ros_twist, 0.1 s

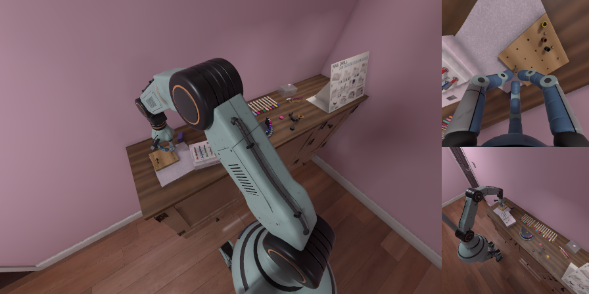R 547 153 77, 0 0 -100, 93 37 0, 11, tips 0 -14 146, 12 7 146, -12 7 146. Base. Head -31 52. Camera 36 171 645, 53 -32 -78, -52 -85 0

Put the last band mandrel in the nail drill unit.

twist: {linear: {x: 0.003, y: 0.008, z: -0.060}, angular: {x: 0.00, y: 0.00, z: 0.00}}
gripper: {position: 0.011}
thumb: {thumb_x: 0.000, thumb_y: 0.000, thumb_z: 0.000}
index: {index_x: 0.000, index_y: 0.000, index_z: 0.000}
middle: {middle_x: 0.000, middle_y: 0.000, middle_z: 0.000}
cmd_vel: {linear: {x: 0.000, y: 0.000}, angular: {z: 0.00}}
head: {pan: 0.00, tilt: 0.00}
